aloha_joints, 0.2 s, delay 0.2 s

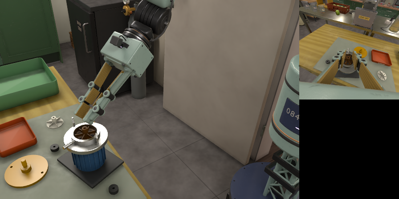R joints 27 40 123 127 40 18, 856 -224 201, 77 19 -61, 24 -97 0, 29. Torso joints 162. Camera 1039 392 671, -44 -70 -57, -84 54 0
[0.470, 0.690, 2.140, 2.210, 0.699, 0.312, 0.17, 0.162]

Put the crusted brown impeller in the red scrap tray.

[0.469, 0.696, 2.136, 2.204, 0.699, 0.317, 0.17, 0.162]
